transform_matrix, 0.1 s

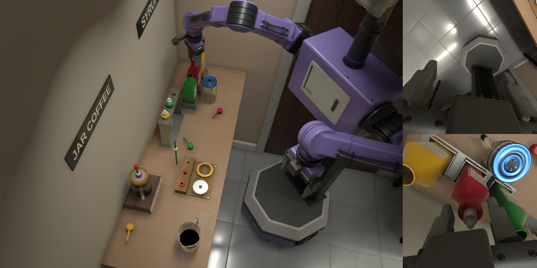R 352 -556 209, 0 0 -100, -6 100 0, 51. L 409 223 410, 0 0 -100, 0 -100 0, 94. Base. Camera 872 484 1280, -27 -50 -82, -89 46 1
right matrix: -0.998 -0.057 -0.004 0.352 -0.057 0.998 -0.002 -0.556 0.004 -0.002 -1.000 0.209; gripper: 0.051
left matrix: 1.000 0.001 0.001 0.409 0.001 -1.000 0.000 0.223 0.001 0.000 -1.000 0.410; gripper: 0.094
base: 0.000 0.000 0.000

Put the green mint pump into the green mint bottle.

right matrix: -0.994 -0.113 -0.004 0.352 -0.113 0.994 -0.002 -0.556 0.005 -0.002 -1.000 0.226
